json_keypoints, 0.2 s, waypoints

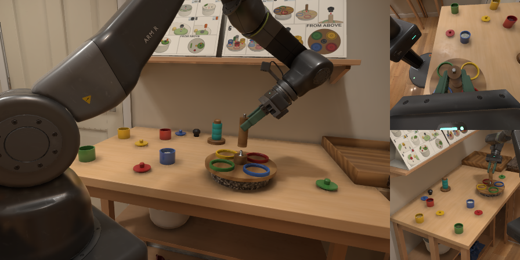R 553 -94 1021, -35 61 -71, 87 50 0, 26. Base. Camera -36 -376 1168, 76 60 -25, 62 -78 3
{"arm": {"points": [595.6, -167.7, 1106.1, 533.3, -105.4, 1021.4, 573.0, -82.7, 1021.2]}, "base": [0.0, 0.0, 0.000]}

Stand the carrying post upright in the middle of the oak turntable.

{"arm": {"points": [596.9, -171.8, 1099.2, 538.8, -104.3, 1016.9, 568.6, -87.3, 1017.0]}, "base": [-0.2, 0.0, 0.000]}
